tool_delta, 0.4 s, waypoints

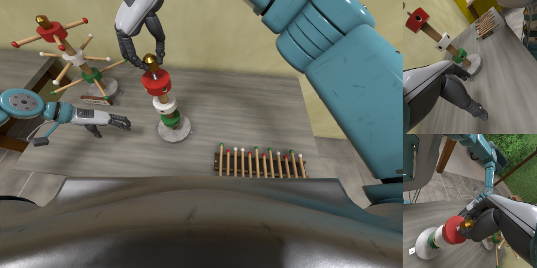R -124 227 301, 0 100 -1, -87 0 -49, 23, tips 15 27 124, 21 64 125, 4 66 125. L -339 467 226, 0 100 0, -94 0 -34, 94, tips 15 8 124, 21 -101 125, 4 -102 126. Base. Head 0 65. Camera 599, 0 91 42, 100 0 0

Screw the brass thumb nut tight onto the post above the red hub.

R501503501500500499485t502525491i499484494m501490496 L500500500500500500499t500500500i500500500m500500500
